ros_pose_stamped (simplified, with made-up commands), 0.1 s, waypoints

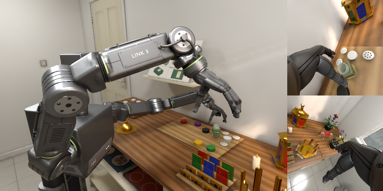R 568 -107 1299, 0 0 -100, 100 0 0, 81, tips 13 -10 103, 18 89 104, 3 90 105, -11 90 102, -24 88 86. L 626 550 979, 0 0 -100, -96 -28 0, 81, tips 13 10 103, 19 -87 105, 5 -80 106, -8 -34 55, -18 -32 50. Base. Camera 539 -609 1491, -31 91 -29, 95 30 -5
right_pose: {position: {x: 0.5677, y: -0.1068, z: 1.2992}, orientation: {x: 0.708, y: 0.707, z: -0.001, w: 0.000}}
right_gripper: {position: 0.0806}
right_thumb: {thumb_x: 0.0125, thumb_y: -0.0104, thumb_z: 0.1033}
right_index: {index_x: 0.0178, index_y: 0.0890, index_z: 0.1043}
right_middle: {middle_x: 0.0033, middle_y: 0.0896, middle_z: 0.1053}
right_ring: {ring_x: -0.0105, ring_y: 0.0899, ring_z: 0.1022}
right_little: {little_x: -0.0237, little_y: 0.0878, little_z: 0.0858}
left_pose: {position: {x: 0.6256, y: 0.5504, z: 0.9788}, orientation: {x: 0.799, y: -0.601, z: 0.000, w: 0.001}}
left_gripper: {position: 0.0806}
left_thumb: {thumb_x: 0.0129, thumb_y: 0.0102, thumb_z: 0.1034}
left_index: {index_x: 0.0192, index_y: -0.0874, index_z: 0.1049}
left_middle: {middle_x: 0.0050, middle_y: -0.0803, middle_z: 0.1061}
left_ring: {ring_x: -0.0082, ring_y: -0.0336, ring_z: 0.0552}
left_little: {little_x: -0.0181, little_y: -0.0324, little_z: 0.0497}
base: {forward: 0.0000, left: 0.0000, turn_left: 0.000}

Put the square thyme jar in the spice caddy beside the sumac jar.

right_pose: {position: {x: 0.5677, y: -0.1066, z: 1.2990}, orientation: {x: 0.708, y: 0.707, z: 0.000, w: 0.000}}
left_pose: {position: {x: 0.6252, y: 0.5503, z: 0.9676}, orientation: {x: 0.797, y: -0.605, z: 0.001, w: 0.001}}
left_gripper: {position: 0.0772}
left_thumb: {thumb_x: 0.0129, thumb_y: 0.0054, thumb_z: 0.1043}
left_index: {index_x: 0.0194, index_y: -0.0824, index_z: 0.1049}
left_middle: {middle_x: 0.0053, middle_y: -0.0799, middle_z: 0.1045}
left_ring: {ring_x: -0.0082, ring_y: -0.0332, ring_z: 0.0547}
left_little: {little_x: -0.0176, little_y: -0.0322, little_z: 0.0489}
base: {forward: -0.0003, left: 0.0001, turn_left: 0.000}
